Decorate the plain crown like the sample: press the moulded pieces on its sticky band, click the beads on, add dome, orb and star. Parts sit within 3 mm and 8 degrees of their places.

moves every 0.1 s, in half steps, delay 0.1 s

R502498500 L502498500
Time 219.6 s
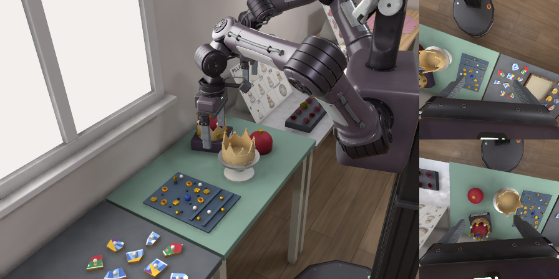C532 R531650589500600500466500406110e603576610 L497643485500600500466500406110e548571428

R502496500 L502494500
R504486499e496486499 L504486499e497486505
R504472499e496472499 L504472499e497472503
R504458499e495462497 L504460499e497462505
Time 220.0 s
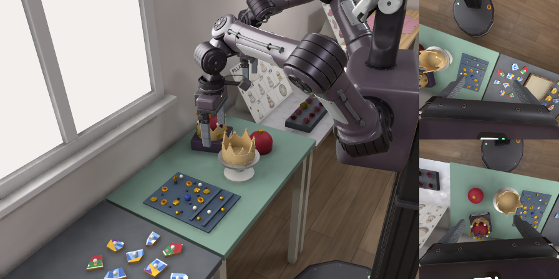C532 R531645589500600500466500406110e603573609 L497638485500600500466500406110e548568428

R504450499e495458495 L502450500e498458509
R502450500e495456495 L502450500e498456509
R502454500e495458495 L502454500e498458507
R502458500e495460497 L502458500e497460505
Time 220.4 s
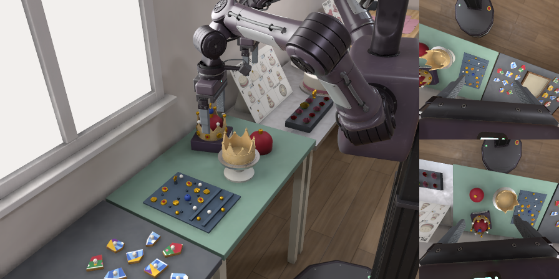C532 R531636589500600500466500406110e604564609 L497629485500600500466500406110e548558429

R502460500e493460498 L502460500e497460505
R502460500e494460500 L504460499e497460505
R502462500e494462500 L504460499e495460503
R504460499e494460500 L504460499e495460503
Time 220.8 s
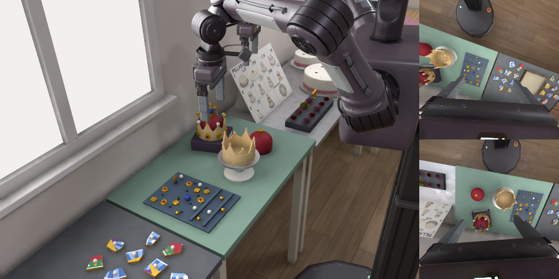C532 R531627589500600500466500406110e604555609 L497620485500600500466500406110e548549429

R504456499e495458497 L502458500e497458505
R502458500e495460497 L501458498e497460505
R502460500e493462498 L504460499e495462505
R502468500e492464502 L504468499e493464504
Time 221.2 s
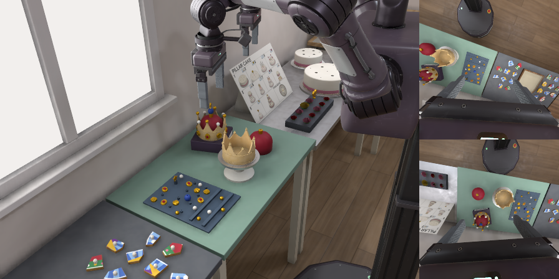C532 R531617589500600500466500406110e604546609 L497610485500600500466500406110e548540429

R502480500e493472504 L502480500e492472502
R504492499 L502492500
hold
hold
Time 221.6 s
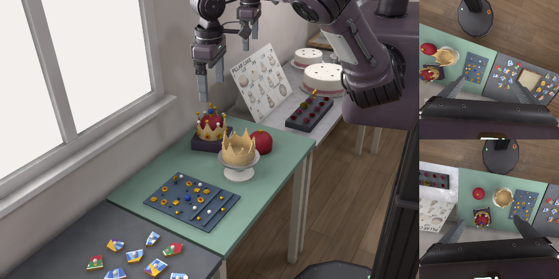C532 R531616589500600500466500406110e603542610 L497608485500600500466500406110e547537428

hold
hold
B501500499
B507500493
B516500484
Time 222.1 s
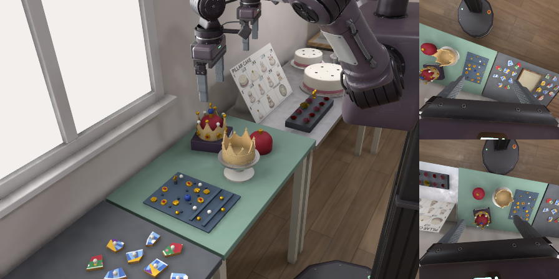C532 R531615589500600500466500406110e603542610 L497608485500600500466500406110e546537429

B526499475
B534498468
B539498463
B542498460
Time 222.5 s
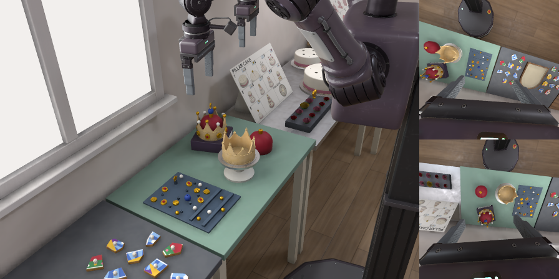C532 R527616601500600500458500409110e600542617 L484608501500600500458500409110e526537443

B541498459
B538498462
B533498467
B526498474
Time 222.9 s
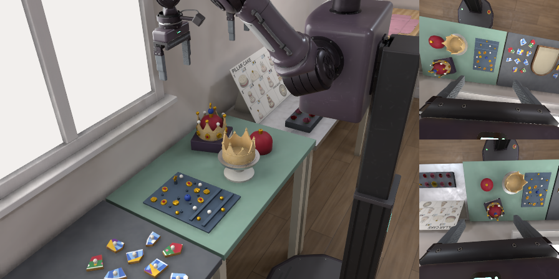C532 R523616620500600500447500415110e599542626 L469608525500600500447500415110e505537460

B518499483
B508500492
hold
hold
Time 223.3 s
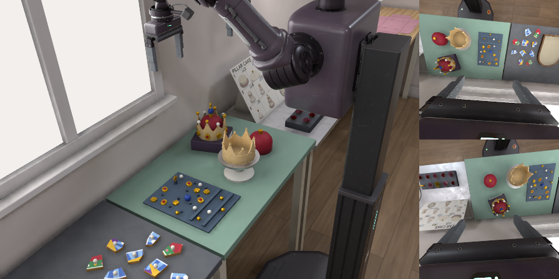C532 R523616628500600499444500417110e599542629 L464608535500600499444500417110e499537466

hold
hold
hold
hold
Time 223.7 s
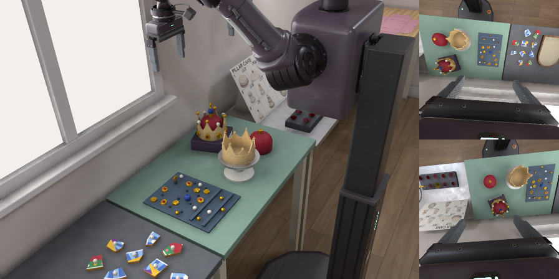C532 R524615626500600500444500417110e598542628 L465608534500600500444500417110e499537467

hold
hold
hold
hold
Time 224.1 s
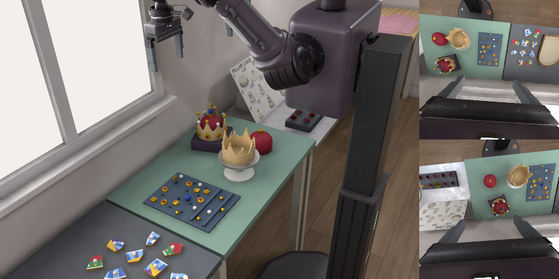C532 R523616627500600500444500417110e599542629 L464608534500600500444500417110e499537466

R502500500 L499498496
L492496494502500501500
L489492488504502501500
L487488483509504502500
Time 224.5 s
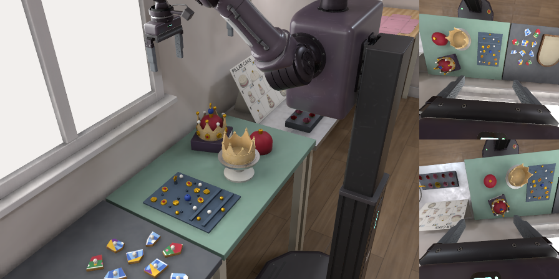C532 R523616627500600500444500417110e598542629 L463608533500600501444501417110e500537465

L485484475511504503500
L482482468512504505500e512504464
L479480464514504505500e514506459
L477480465518506506500e513514451
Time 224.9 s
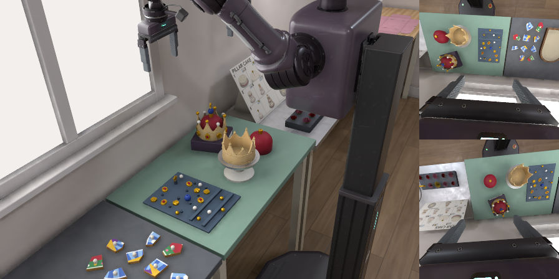C532 R523616627500600500444500417110e599542629 L459604528497600509441506420110e502539455

L476482463520508505500e511522446
L476484461520510507500e513528443
L478486462523512509500e513534439
L481488464525516510500e513544437
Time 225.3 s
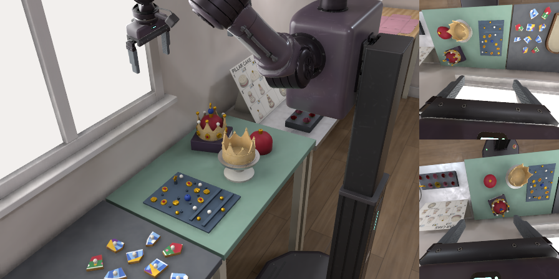C532 R523616627500600500444500417110e598542629 L453600519493596528434517427110e506545441

L484492469528518512500e510552440
L488496478530520511500e506560443
L489498490532522513500e501568448
L495502503533526514500e497578455
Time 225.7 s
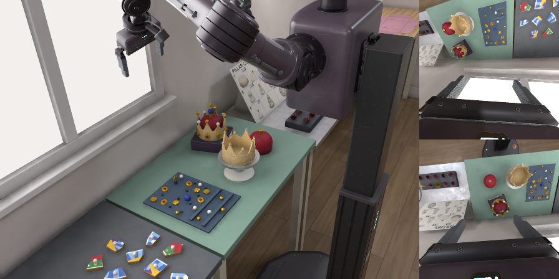C532 R523615626500600500444500417110e598542629 L449599514491588547423525441110e508560427

L500502516534530518500e493584463
L506502532534532520500e487588472
L512500548534534522500e478588487
L518502562535536526500e473592499
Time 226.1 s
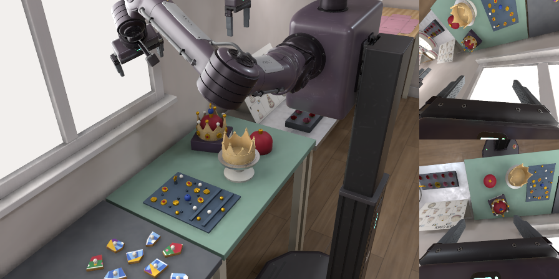C532 R523616626500600500444500417110e598542629 L449600519494571570409525468110e505580421

L521508573532538527500e466590513
L520524580524536529500e459580527
L514554571513530526500e461566533
L509576560501524522500e464552536
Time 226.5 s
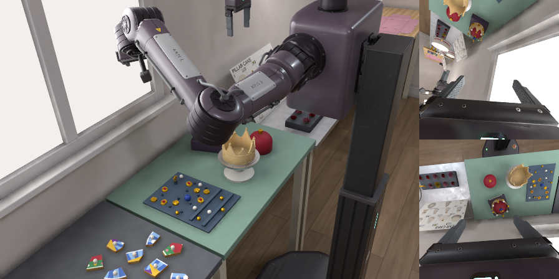C532 R523616627500600500444500417110e598542629 L452605535503554584400508498110e496597425

L505602544490518519500e468540535
L503618528482516519500e471526532
L506626517478516518500e473522532
L511628510475516517500e475520531
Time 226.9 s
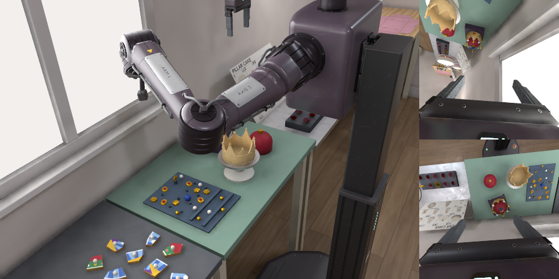C532 R523616627500600500444500417110e598542629 L452628544507562578401494514110e491603432

L517628502471518518500e475520533
L519622495469522518500e477516533
L524616490471524518500e477512533
L527610483471526518500e479512532
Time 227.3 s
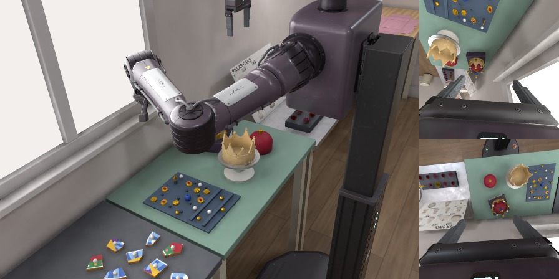C532 R523616627500600500444500417110e598542629 L455656544509578562406486531110e486606438

L525602477469528518500e478508534
L524594471471528518500e479504532
L522586466473530515500e481504532
L519576462473530515500e483500529
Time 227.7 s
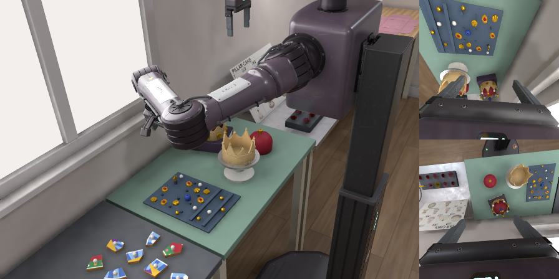C532 R523616627500600500444500417110e599542628 L460679539509591541417484554110e482607443

L515566461473528515500e484498527
L513558460474526513500e486500526
L511550460478526512500e487498524
L509544463480524509500e489500521
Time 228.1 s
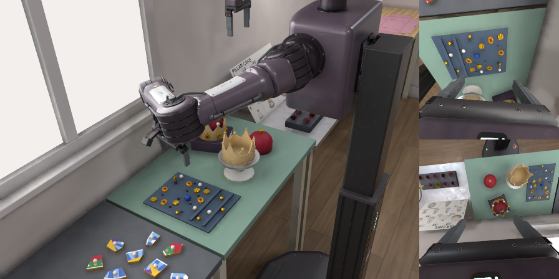C532 R523616627500600500444500417110e599542629 L463695529506598519435490575110e480606448

L505536464482522509500e489502523
L504528466484520508500e492498517
L502522468485516508500e492496517
L502518475487512505500e493500514
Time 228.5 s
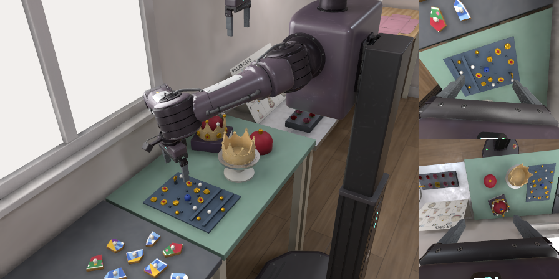C532 R523616627500600500444500417110e599542629 L463702522503600507447496585110e478606451

L501512481491510504500e495500512
L503508487494508501500e495498512
L502504493496504501500
L501500498
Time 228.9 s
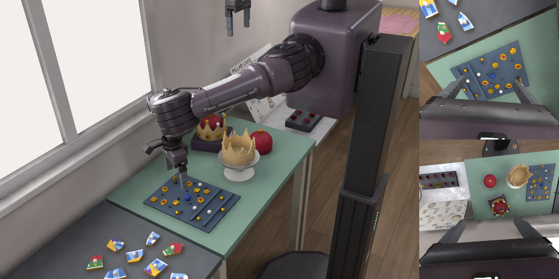C532 R523616627500600500444500417110e599542628 L463705519501600500453500588110e477606453

hold
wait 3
L504498499
L504496499
L504496499
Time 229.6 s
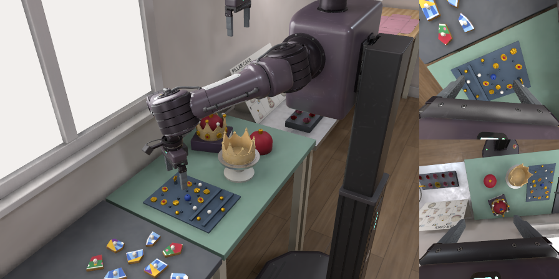C532 R523616627500600500444500417110e599542628 L463705519500600500453500588110e477605453

hold
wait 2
R504498501
R508496506500502502500
R514494515502504501500
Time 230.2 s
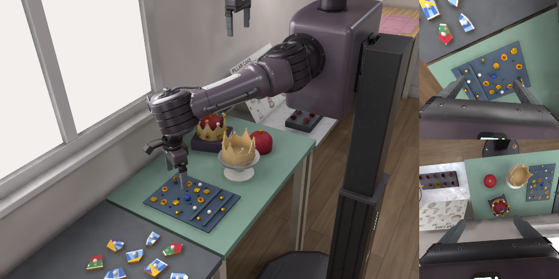C532 R523615627500600500444500417110e599542629 L463704518500600500453500588110e477605452

R520494524503506503500
R524492531503508503500e523496500
R530490536505508505500e529494499
R535488541505510505500e535498501
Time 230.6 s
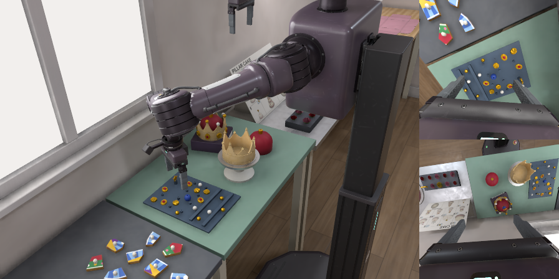C532 R528614634497600503439501421110e606542629 L463704519500600500453500588110e477605453

R542490543505512505500e542502502
R547490546506512507500e548506502
R552492549504514507500e554510503
R557498547502514508500e559514504
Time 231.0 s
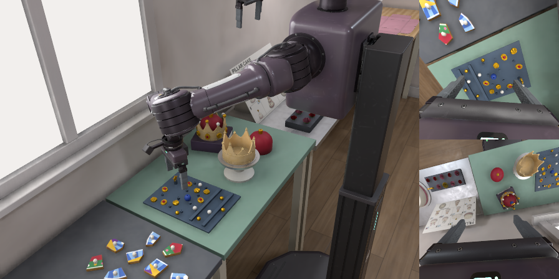C532 R536612643493600506433500426110e617543630 L463704518500600500453500588110e477605453

R558502543502514510500e563520503
R559508537501514510500e563526505
R557514531499514511500e561532505
R554522526497512511500e561540505
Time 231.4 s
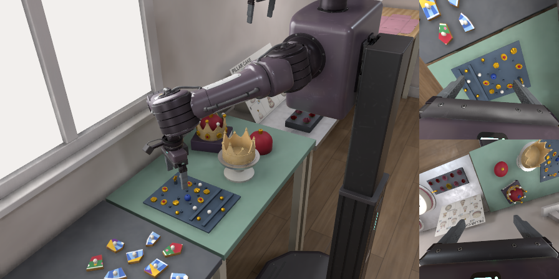C532 R548613652486599508425495434110e633550631 L463704519500600500453500588110e477605453

R549530514495508512500e557548506
R540536504495506512500e553556507
R528544495493504512500e546564511
R513550484487502516500e538574513
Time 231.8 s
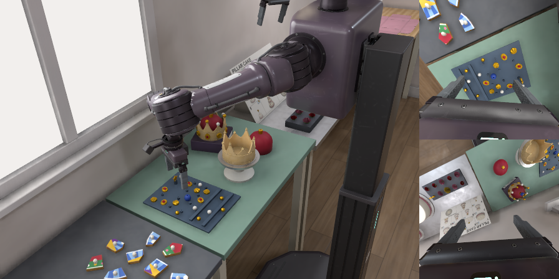C532 R558621655477597505422485439110e646563633 L463704519500600500453500588110e477605453

R498554474484500517500e529584517
R481558464482496517500e514588521
R464562453478494518500e498590523
R450562442475492517500e482594527
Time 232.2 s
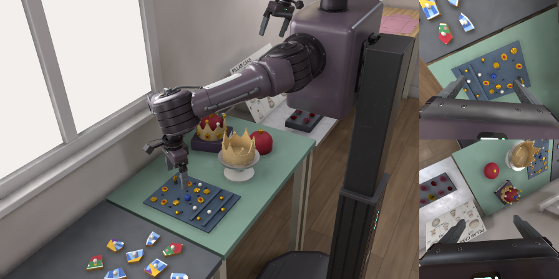C532 R555633649465593491426467441110e650584637 L463704519500600500453500588110e477605453

R440558433473490515500e466596527 Le497500505
R429552421472488513500e451592527
R421544408476482512500e431590528
R418538397480478509500e416582525
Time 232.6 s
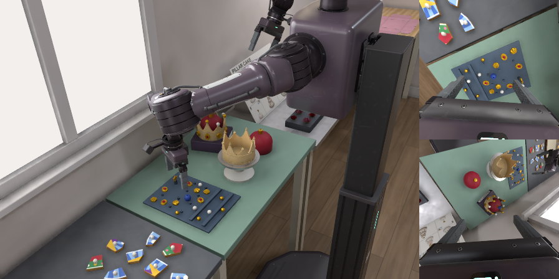C532 R540646634457585469436447444110e640603643 L463704519500600500453500588110e477605453

R418530387481476507500e406566522
R422522379485472506500e397550518
R431518373490468502500e392534513
R441516371496466501500e384522507
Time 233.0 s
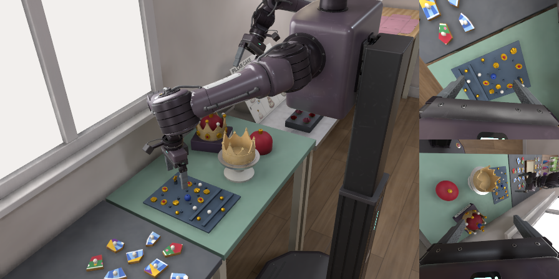C532 R522653608462578450451437440110e618614647 L463704519500600500453500588110e477605453

R454514373500466500500e382512499
R467514378506466499500e389496495
R477516386510466499500e390484489
R487520398514466499500e394478481
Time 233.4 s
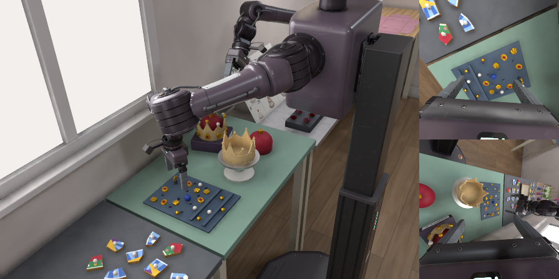C532 R512657578479580444470440426110e593614646 L463704518500600500453500588110e477605453

R496524410518468498500e401468477
R503528423520470499500e409460473
R509530438525472500500e418460469
R513532453527474499500e423458464
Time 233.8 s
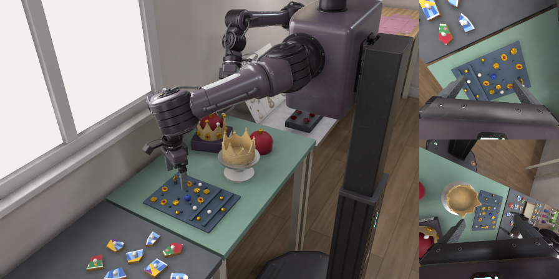C532 R511663560492588454489453412110e573606640 L463704518500600500453500588110e477605453

R514534467527476499500e431456462
R514534480527478499500e439452462
R512532491527480499500e447454460
R512528499525482500500e456458464
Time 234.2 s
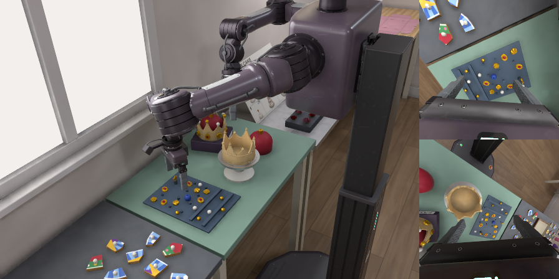C532 R513671555500596473505473404110e559596631 L463704518500600500453500588110e477605453

R510524508523484502500e465462466
R507522513523488502500e469468467 Le499506504
R506518515521490503500e473468468
R506518515518490499500e479474474
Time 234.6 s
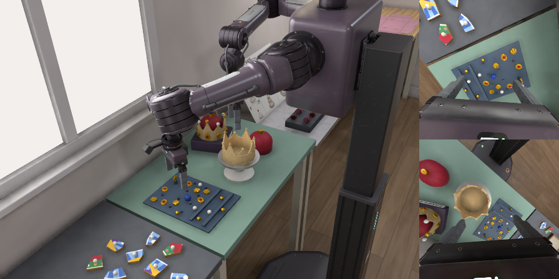C532 R514676557501599488514488402110e552588624 L463705518500600500453500588110e477606453

R501510514515492500500e481478474
R503508512511494501500e487488481
R504504509509496502500e493488489
R504502507
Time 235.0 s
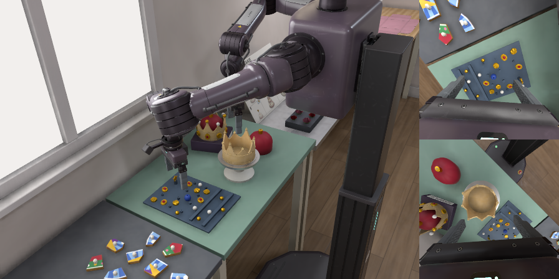C532 R514679560500600499519499402110e549584620 L463704518500600500453500588110e477606453

hold
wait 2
R504500499
hold
R506498499
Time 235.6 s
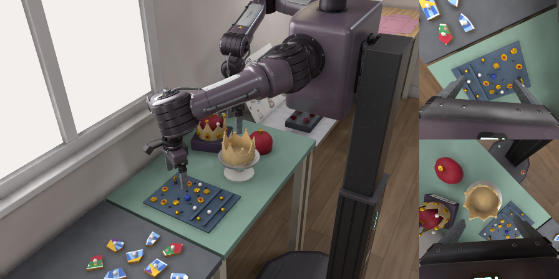C532 R514679560500600500520500402110e549584620 L463704518500600500453500588110e477606452

R508498500
hold
hold
hold
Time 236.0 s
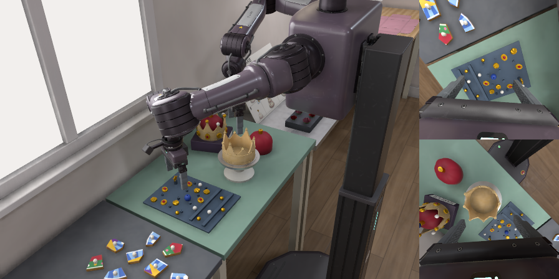C532 R515679560500600500520500402110e549584620 L463704518500600500453500588110e477606452

R506522507500500500460 L495512514500520502500
R510546514500500500460 L486524528500544502460
R511556520500500502460 L480532536500562500460
R510560522 L479534538500574500460e484506558
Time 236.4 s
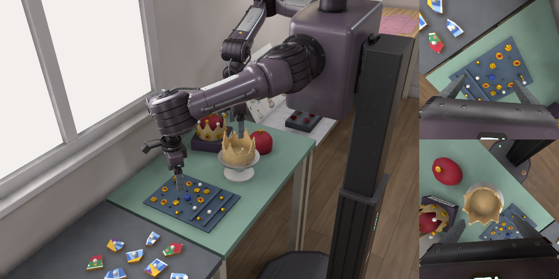C532 R516689563500600500520500402090e550589621 L459710524500600500488500599106e475608459

R511562518500502500468 L479534538500580500500
R510562514 L480532536500582502460
R509562510e499534496 L481532532500584502460
R508562506e496532493 L481530532500584500460
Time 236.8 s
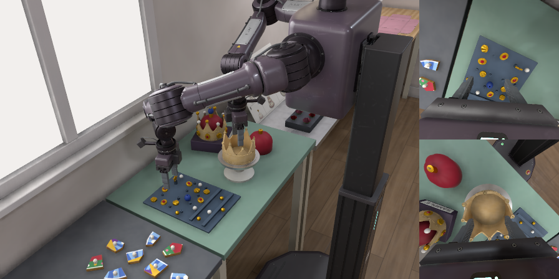C532 R518702566500600500519500402065e550597622 L455717531500600500542500591070e473609470

R505556505500500502500e496532491 L480532534500584500460
R503544503 L480534536502582501472
R502524501 L482536535500578502500
L482536534500572500500
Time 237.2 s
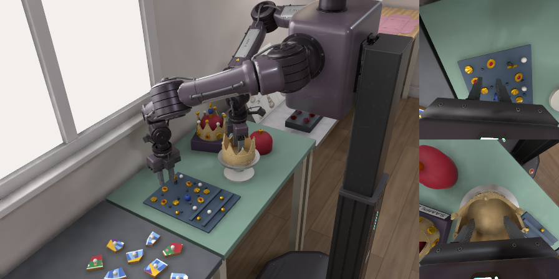C532 R518712567500600500519500402065e549602620 L450725539500600500587500549030e472611483

L486534526500552500500
L492530517500530502500
L498516507500514502500
L500502502
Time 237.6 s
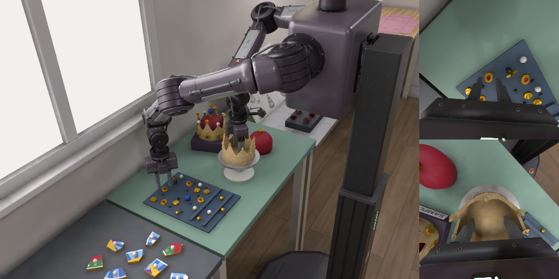C532 R518712567500600500519500402065e549602620 L447732543500600500597500524030e474614492

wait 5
R502498501
hold
R502498501
hold
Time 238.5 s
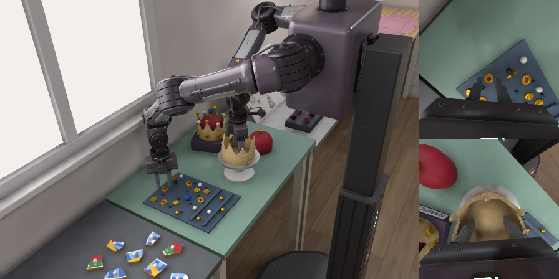C532 R518711567500600500519500402065e549602620 L447732543500600500597500524030e474614492

hold
L502510500500506500500
L502522501500510500500
L504520501
L502512500
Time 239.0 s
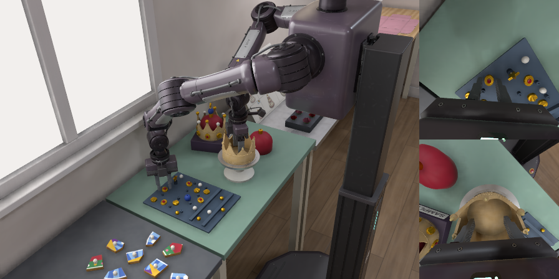C532 R518711567500600500519500402065e549602620 L447736543500600500598500519030e475616494

hold
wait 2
L504498499500500500497
hold
L502498500500500500496
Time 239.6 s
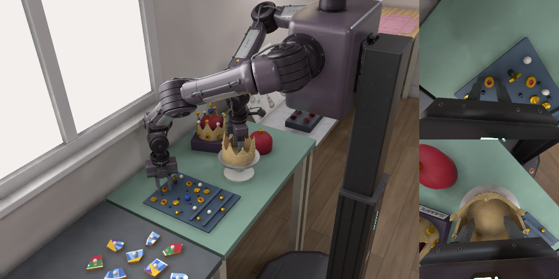C532 R518711567500600500519500402065e549602620 L447736543500600500598500519030e475617494

L502498500500500500497
hold
L504498501500502500497
hold
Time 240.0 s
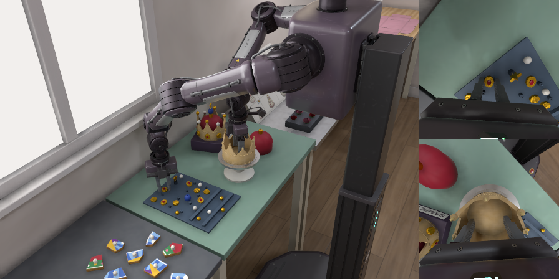C532 R518711567500600500519500402065e549602620 L447736543500600500598500519022e475617494

hold
L504498501500500502497
hold
L502498500500498500500
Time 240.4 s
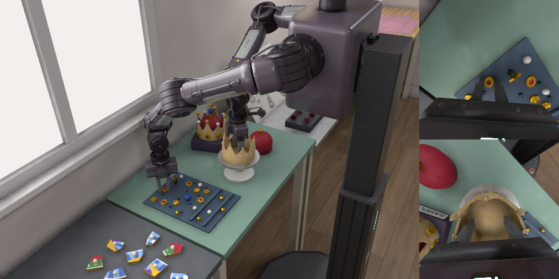C532 R518711567500600500519500402065e549602620 L447736543499600500598501518021e475617494

hold
L502498500500500500500
L506486499504502499500
L511466495509506496500
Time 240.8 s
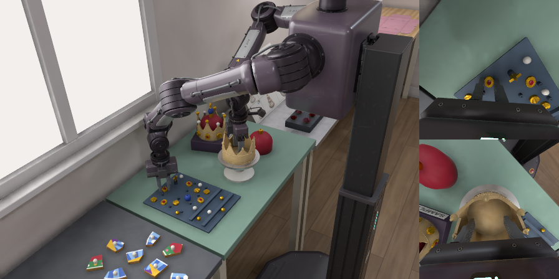C532 R518711567500600500519500402065e549602620 L447736543500600500598500519021e474616493

L531454490520512489500
L560456483534520479500
L579462484549526473500e500480393
L589468492559530473500
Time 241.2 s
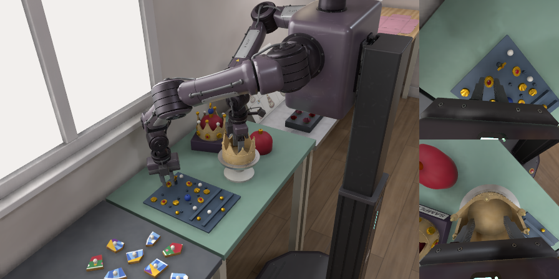C532 R518711567500600500519500402065e549602620 L458727541515596524599483503021e473610472

L593472501563532474500
L591474510568530475500
L589472517571526478500
L589472517574524481500
